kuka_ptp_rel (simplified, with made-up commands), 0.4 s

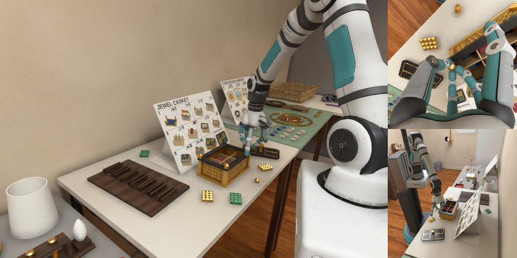R joints 54 25 113 0 43 -39, 343 -395 115, 0 0 -100, 96 -27 0, 12, tips 0 -15 146, 88 -29 145, 8 11 147, -8 11 146, -89 -29 145. Torso joints 665. Base. Camera 221 559 518, 35 -87 -35, -92 -38 5

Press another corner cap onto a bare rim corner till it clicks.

PTP_REL {A1 -0.02, A2 0.85, A3 -0.08, A4 0.01, A5 -0.78, A6 0.01}
GRIP(0.2)
